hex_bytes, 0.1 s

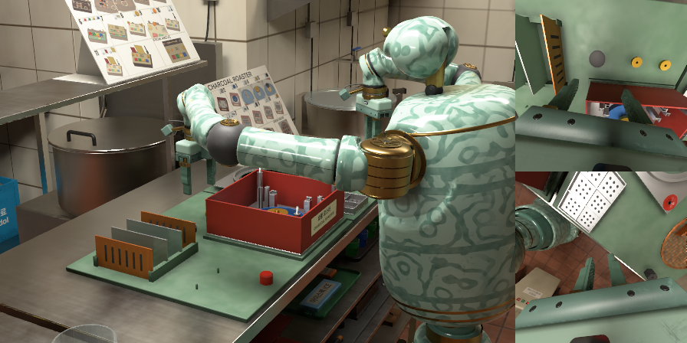R 315 530 1830, 1 100 0, -41 0 91, 25. L -150 578 1599, 0 100 0, 60 0 80, 78. Base. Camera 1567, 0 32 95, 100 1 0

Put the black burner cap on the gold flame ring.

800800800800800800C5D84F7BA8D98007FE81A49F800800800
